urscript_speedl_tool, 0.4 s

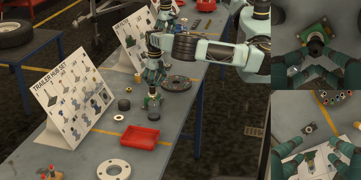R 132 685 1794, 0 100 0, -79 0 -62, 46, tips 19 -31 131, 19 31 131, -19 31 131, -19 -31 131. L 58 781 1427, 0 100 -1, 79 0 62, 18, tips 19 16 130, 19 -18 130, -19 -6 127, -19 4 126. Base. Camera 904, -2 50 87, 100 4 0

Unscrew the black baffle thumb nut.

speedl(in_tool([0.000, 0.000, 0.000, 0.00, 0.00, 0.00]), a=5) # right
rq_move(150) # right
set_thumb([0.000, 0.000, 0.000]) # right
set_index([0.000, 0.000, 0.000]) # right
set_middle([0.000, 0.000, 0.000]) # right
set_ring([0.000, 0.000, 0.000]) # right
speedl(in_tool([0.016, 0.033, 0.000, -0.02, 0.00, -2.03]), a=5) # left
rq_move(248) # left
set_thumb([0.000, 0.006, 0.006]) # left
set_index([0.000, -0.010, 0.010]) # left
set_middle([0.000, -0.009, 0.007]) # left
set_ring([0.000, 0.010, 0.010]) # left
set_base([0.000, 0.000, 0.000])
